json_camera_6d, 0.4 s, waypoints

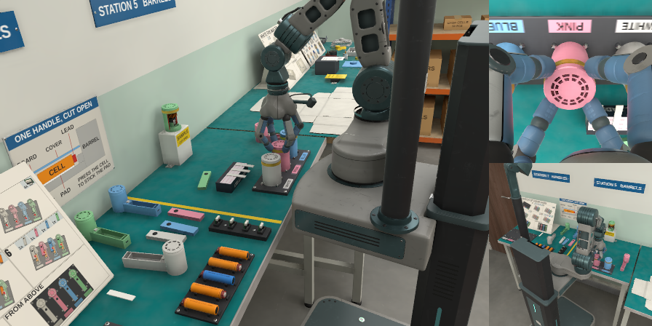R 106 -57 1209, 8 89 45, -91 25 -32, 47, tips 0 -34 155, 33 0 156, 0 32 156, -33 0 156. Base. Camera 592, -8 -89 -45
{"arm": {"position": [0.106, -0.057, 1.209], "rotation": [0.397, 0.389, -0.831, -0.915, 0.245, -0.321], "gripper": 0.047, "thumb": [0.000, -0.034, 0.155], "index": [0.033, 0.000, 0.156], "middle": [0.000, 0.032, 0.156], "ring": [-0.033, 0.000, 0.156]}, "base": [0.000, 0.000, 0.000]}

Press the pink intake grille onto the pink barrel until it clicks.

{"arm": {"position": [0.106, -0.056, 1.210], "rotation": [0.397, 0.388, -0.832, -0.914, 0.243, -0.323], "gripper": 0.052, "thumb": [0.000, -0.037, 0.156], "index": [0.036, 0.000, 0.156], "middle": [0.000, 0.036, 0.156], "ring": [-0.037, 0.000, 0.156]}, "base": [0.000, 0.000, 0.000]}
